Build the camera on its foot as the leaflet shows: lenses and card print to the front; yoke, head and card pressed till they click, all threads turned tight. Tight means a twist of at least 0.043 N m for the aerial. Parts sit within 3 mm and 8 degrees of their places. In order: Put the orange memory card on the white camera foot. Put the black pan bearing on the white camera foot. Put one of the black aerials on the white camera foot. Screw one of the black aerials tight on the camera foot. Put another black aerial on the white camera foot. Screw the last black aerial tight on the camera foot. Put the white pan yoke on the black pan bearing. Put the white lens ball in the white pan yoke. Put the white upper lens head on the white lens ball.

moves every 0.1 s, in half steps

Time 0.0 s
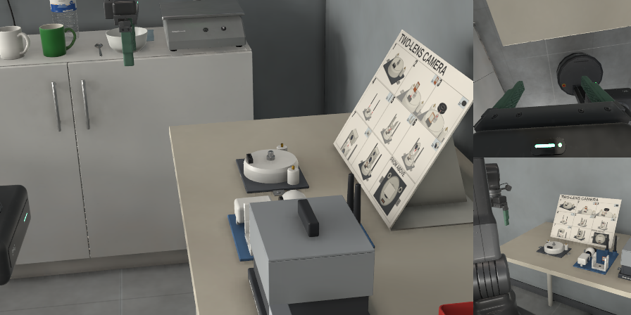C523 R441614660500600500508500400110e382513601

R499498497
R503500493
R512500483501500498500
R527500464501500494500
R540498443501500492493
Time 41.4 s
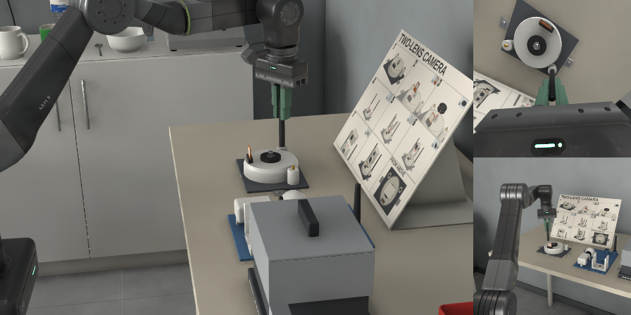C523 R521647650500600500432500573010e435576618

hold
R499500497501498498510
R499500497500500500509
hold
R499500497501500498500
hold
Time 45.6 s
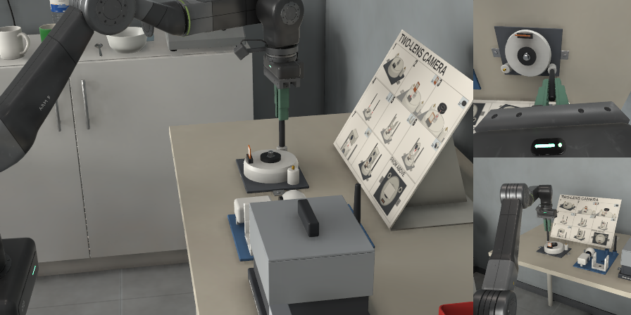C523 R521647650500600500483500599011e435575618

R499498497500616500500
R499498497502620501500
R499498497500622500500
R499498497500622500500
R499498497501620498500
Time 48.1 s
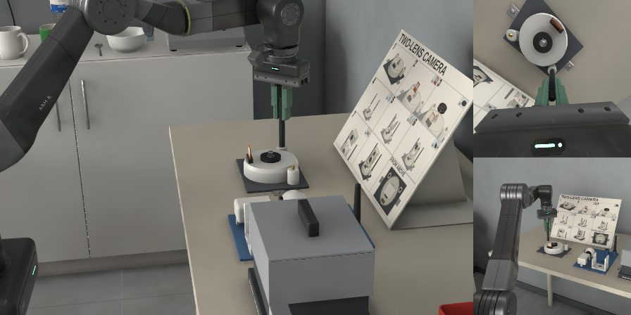C523 R521647650500600500424500565011e435576618

R499498497501524498500
hold
hold
R499498497500500500509
hold
hold
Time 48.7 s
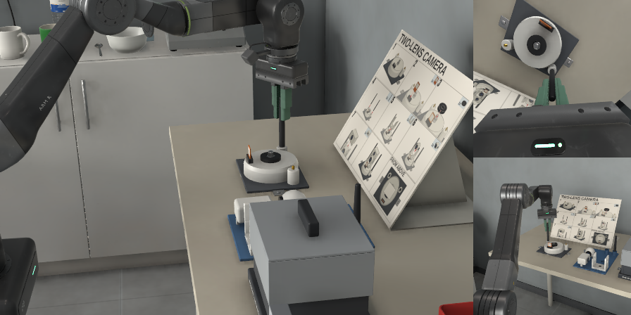C523 R521647650500600500431500573011e435576618

hold
R496498498500492500500
R496498498500450500500
R498498499500404500500
R498498499500384500500
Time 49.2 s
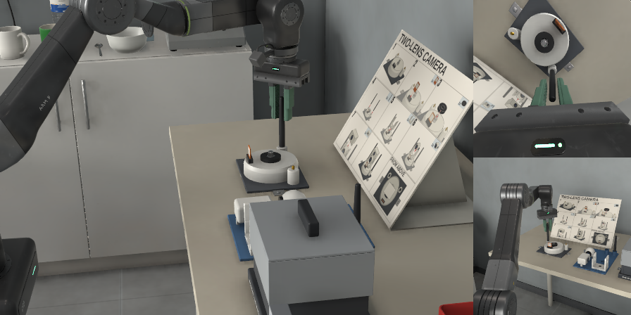C523 R521647650500600500410500543020e435576618

R498498499501380498500
R499498497501380498500
R499498497500380500500
R499498497498380499500
R498498499498380499500
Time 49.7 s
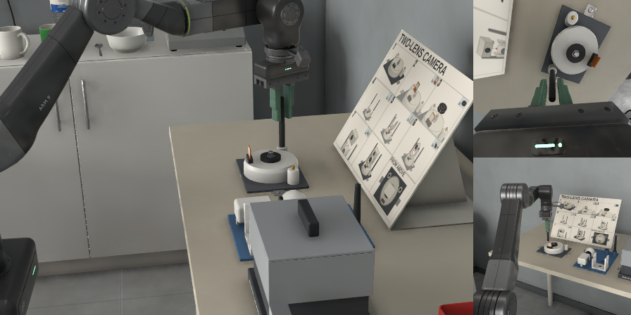C523 R521648650500600500422500438020e435575618

R496498498500380500500
R499498497500380500500
R499498497500380500500
R498498499500378500500
R498498499500378500500
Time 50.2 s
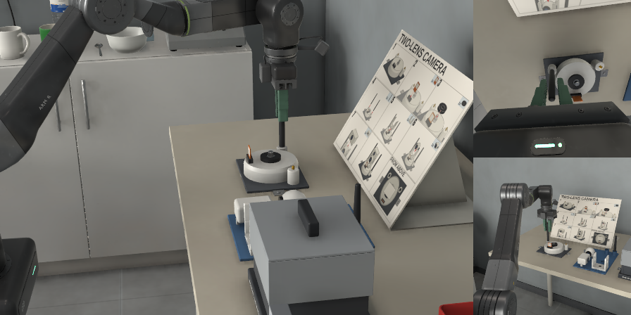C523 R521648650500600500522500403020e435575618

R499498497498380499500
R497498497498380499500
R496498498500380500500
R498498499500380500500
R499498497500380500500
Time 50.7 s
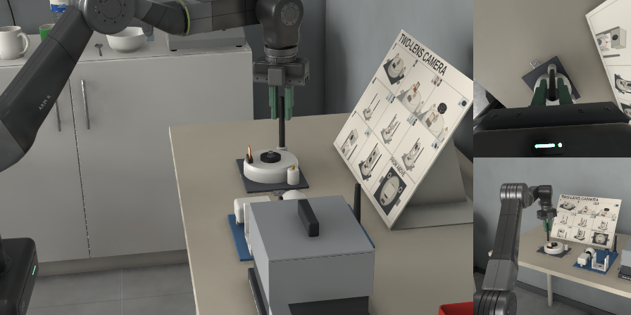C523 R521648650500600500598500478020e435575618

R499498497500380500500
R499498497500380500500
R498498499501380498500
R498498499501380498500
R497496497498380499500
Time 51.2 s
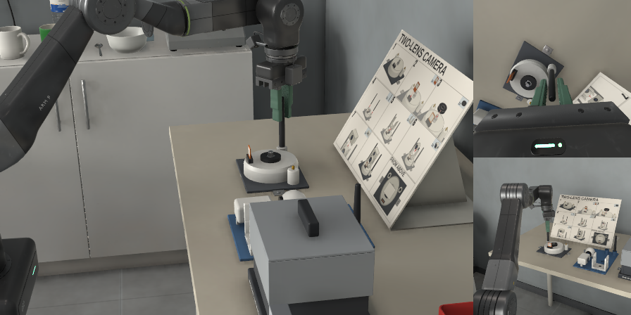C523 R521648650500600501562499578020e435575618

R499498497498378499500
R498498499500378500500
R498498499500388500488
R499498497500430500500
hold
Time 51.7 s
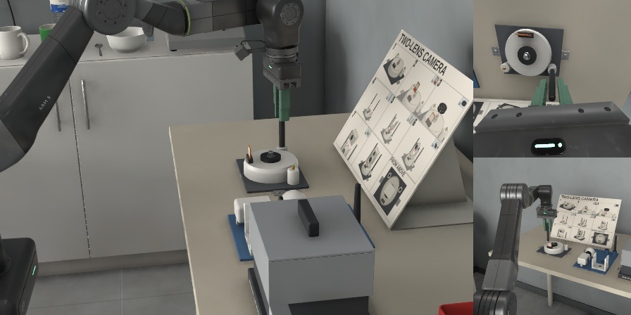C523 R521647650500600500473500596020e435576618

hold
R497498497501500498500
hold
R497498497500508500500
R497498497500550500500
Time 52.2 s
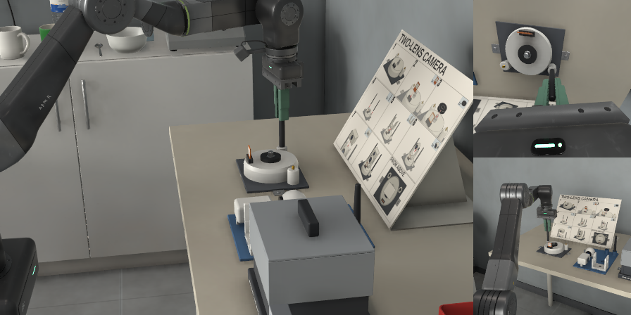C523 R521647650501600500470500595010e435575618

R497498497500596500500
R497498497502618501500
R497498497502622501500
R499498497500622500500
R498498499500622500500
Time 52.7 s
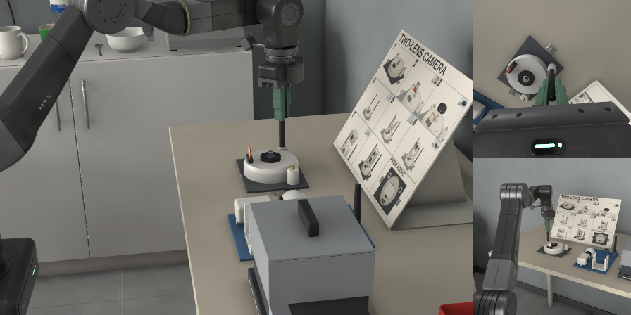C523 R521648650501600500556500583010e435575618

R498498499502622501500
R499498497502620501500
R499498497500620500500
R499498497500620500500
R499498497503620499500
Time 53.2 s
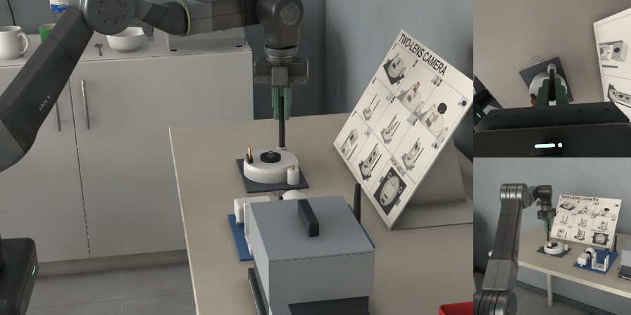C523 R521648650500600500599500485010e435576618

R499498497501622498500
R499498497500622500500
R499498497502620501500
R499498497500620500500
R499498497500620500500
